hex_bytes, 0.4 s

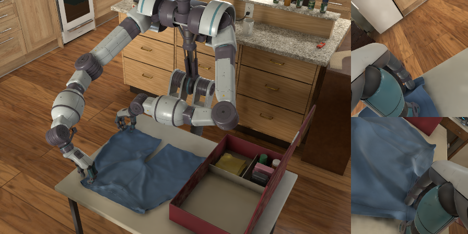R -408 1339 1294, 1 100 0, 85 -1 -52, 33, tips 21 31 153, 30 84 155, 5 84 154. L -252 1339 1664, 0 100 0, 86 0 -52, 29, tips 21 -33 154, 30 -82 155, 6 -83 155. Base. Camera 1360, 1 60 80, 100 -1 0

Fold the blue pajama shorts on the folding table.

7FC8007F4800800800D7A8038588007FF79880280179C7FC8028027F1800800800E708077AB8028008718028008617F6800800800
